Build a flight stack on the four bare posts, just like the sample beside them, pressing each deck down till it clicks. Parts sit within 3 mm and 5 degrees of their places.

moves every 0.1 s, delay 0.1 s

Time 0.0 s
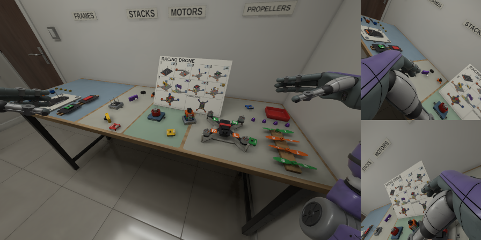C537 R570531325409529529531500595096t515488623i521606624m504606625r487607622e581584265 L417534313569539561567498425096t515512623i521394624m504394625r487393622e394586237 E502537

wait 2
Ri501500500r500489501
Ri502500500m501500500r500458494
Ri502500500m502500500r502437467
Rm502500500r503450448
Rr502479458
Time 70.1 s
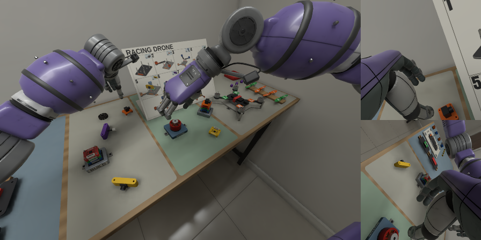C543 R502555322482591537418507443050t515514624i524579625m507579625r490540566e596520296 L431570365496599509576509436050t515486624i523421625m506420625r490460566e422542277 E482543

R552493518502502491500 L503533505491500498500
R545494515502501495500e519499481 L500521501
R535495511502500498500e514500485 L499510500
R521497507
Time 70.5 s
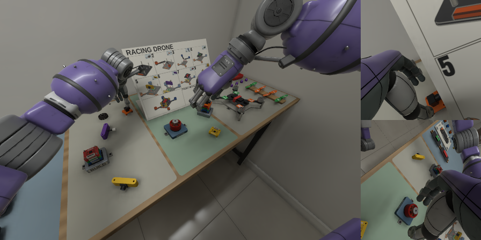C543 R520553328489591540418514444050t515514624i524579625m507579625r490540566e603520290 L432580366498600501576502435050t515486624i523421625m506420625r490460566e427544279 E482543

L500500500
R502500501
hold
hold
L500508501
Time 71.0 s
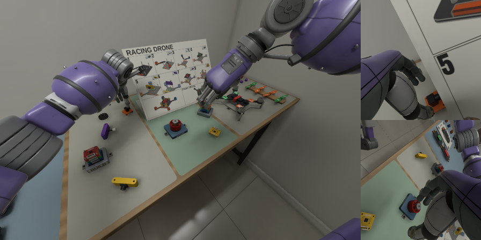C543 R524552330489591540418515444050t515514624i524579625m507579625r490540566e605521287 L432580366498600502576502436050t515486624i523421625m506420625r490460566e427545279 E482543

L500517501
L500522500500501500500
L500521500
L500517500
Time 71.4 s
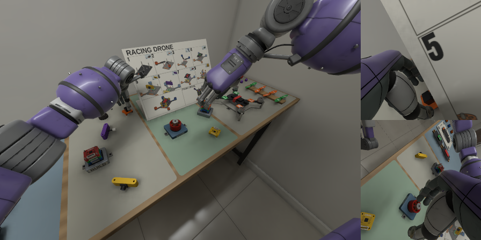C543 R524552330490591540418515444050t515514624i524579625m507579625r490540566e605521287 L432586367498600502576502435050t515486624i523421625m506420625r490460566e427548278 E482543

L500512500
L500507500
L500505500
hold
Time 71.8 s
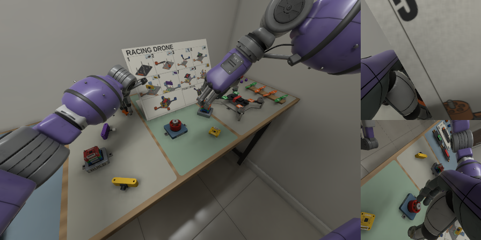C543 R523552330490591540418515444050t515514624i524579625m507579625r490540566e605521287 L432591367498600502576502435050t515486624i523421625m506420625r490460566e427550277 E482543

hold
Lt500497500i500503500m500503500
Lt500494500i500505500m500505500
Lm500505500
Li500505500m500505500
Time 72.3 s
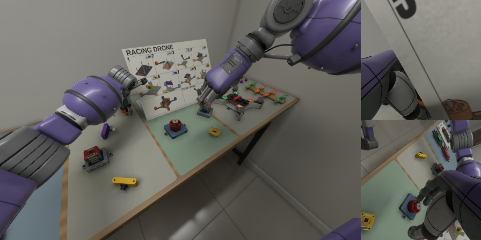C543 R523552330490591540418515444050t515514624i524579625m507579625r490540566e605521287 L432591367499600502576502435047t515485624i523424625m506423625r490460566e427550278 E482543

Lt501495500i500504500m500505500
Li500504500m500505500
Lt500495500i500504500m500505500
Lt500499500i500505500m500501500
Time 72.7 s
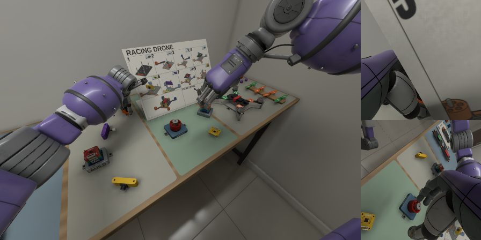C543 R523552330490591540418515444050t515514624i524579625m507579625r490540566e605521287 L432591367499600502576502435038t515482625i523429625m506429625r490460566e427550278 E482543

Lt501496500i500501500m500501500
Lt501493499m500502499r500500497
L500503500m500503499
Lt501492499i500503499m500504499r500500497
